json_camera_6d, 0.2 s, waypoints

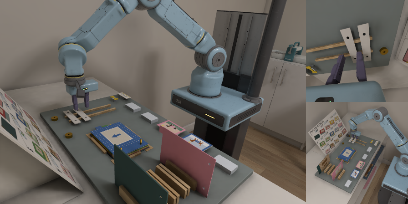R -274 16 767, -7 91 41, -75 23 -62, 30. Base. Camera 410, 6 -91 -41
{"arm": {"position": [-0.274, 0.016, 0.767], "rotation": [0.656, 0.352, -0.667, -0.751, 0.226, -0.620], "gripper": 0.030}, "base": [0.000, 0.000, 0.000]}

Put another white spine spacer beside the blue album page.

{"arm": {"position": [-0.274, 0.027, 0.772], "rotation": [0.651, 0.351, -0.673, -0.756, 0.225, -0.615], "gripper": 0.030}, "base": [0.000, 0.000, 0.000]}
